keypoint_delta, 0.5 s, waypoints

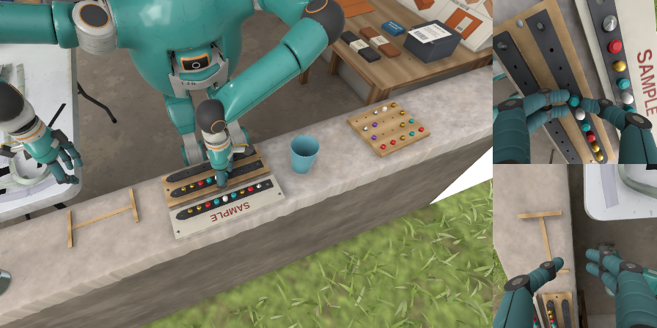R -462 556 380, 1 100 1, -35 -1 94, 33, tips 0 -25 145, 12 24 146, -12 24 147. L -92 652 417, 1 100 1, -7 1 -100, 14, tips 0 16 129, 12 -15 130, -12 -15 131. Base. Camera 679, -4 82 57, 100 5 0

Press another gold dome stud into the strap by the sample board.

R500500500502500496498500504t500499500i500499500m500500500 L506472501501500505500500496t500499501i500500500m500500500 B500500500
